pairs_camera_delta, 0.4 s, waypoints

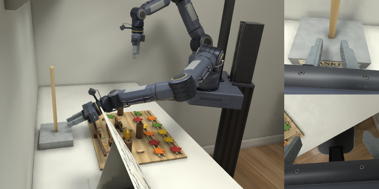R -35 -234 1462, -6 93 36, 12 -35 93, 110. L -311 120 1092, -89 45 -13, -31 -35 88, 31. Base. Camera 591, 6 -93 -36

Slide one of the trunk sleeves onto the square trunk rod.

R: position x=+0 y=+0 z=+0 rotation rx=+0.0 ry=+0.0 rz=+0.1 | L: position x=+147 y=-18 z=+6 rotation rx=+2.1 ry=+3.1 rz=-6.3 grip=+17 | base forward=+0 left=+0 turn_left=+0.0
